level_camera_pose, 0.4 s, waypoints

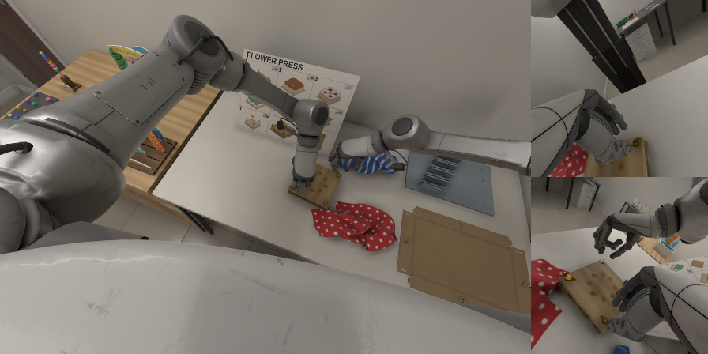R 264 647 380, 0 100 0, -97 0 24, 19, tips 16 33 134, 25 69 135, 7 68 135, -11 44 71. L 103 647 326, 0 100 0, 7 0 100, 20, tips 16 -33 134, 25 -69 136, 7 -68 135, -11 -43 71. Base. Camera 735, 0 88 47, 100 0 0
R566662345500600500403500524019t500500500i500500500m500500500r500500500 L526662332500600500507500600020t500500500i500500500m500500500r500500500 B500500500

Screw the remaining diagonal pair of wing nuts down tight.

R566653345 L526653332500600500507500600020
